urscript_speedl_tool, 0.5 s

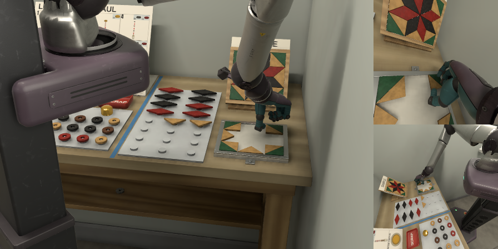R 227 587 1115, 7 100 6, 72 -9 69, 21, tips 16 22 107, 17 72 108, 6 43 74, -10 40 66, -21 39 59. Base. Camera 608, 0 46 89, 100 0 0

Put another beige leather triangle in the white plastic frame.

speedl(in_tool([0.172, -0.108, -0.016, 0.09, 0.04, -0.80]), a=5)
rq_move(199)
set_thumb([0.000, 0.000, 0.000])
set_index([0.000, 0.000, 0.000])
set_middle([0.000, 0.000, 0.002])
set_ring([0.000, 0.000, 0.000])
set_little([0.000, 0.000, 0.000])
set_base([0.000, 0.000, 0.000])
